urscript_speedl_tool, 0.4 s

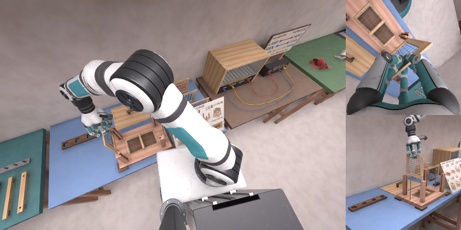R -351 638 269, 11 95 -29, -93 0 -36, 17, tips 0 -11 145, 10 -2 147, 10 16 147, -9 17 147, -9 -2 148. Base. Camera 1004, 0 87 50, 100 0 0

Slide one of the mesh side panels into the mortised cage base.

speedl(in_tool([-0.012, 0.001, 0.039, 0.00, 0.00, 0.00]), a=5)
rq_move(252)
set_thumb([0.000, 0.000, 0.000])
set_index([0.000, 0.000, 0.000])
set_middle([0.000, 0.000, 0.000])
set_ring([0.000, 0.000, 0.000])
set_little([0.000, 0.000, 0.000])
set_base([0.000, 0.000, 0.000])
